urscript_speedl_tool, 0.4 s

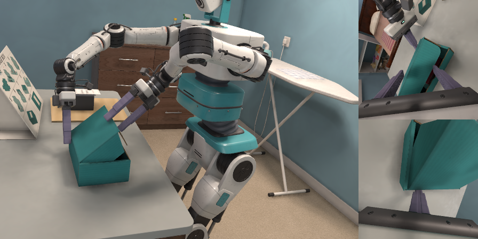R -319 560 1090, 16 90 -39, 37 -43 -83, 0. L -157 467 1088, -65 70 -29, 33 60 72, 100. Base. Camera 625, 5 37 93, 99 -14 0

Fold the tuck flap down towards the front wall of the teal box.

speedl(in_tool([0.000, 0.000, 0.000, 0.00, 0.00, 0.00]), a=5) # right
rq_move(253) # right
speedl(in_tool([-0.008, 0.014, 0.061, -0.60, -0.38, 0.01]), a=5) # left
rq_move(56) # left
set_base([0.000, 0.000, 0.000])
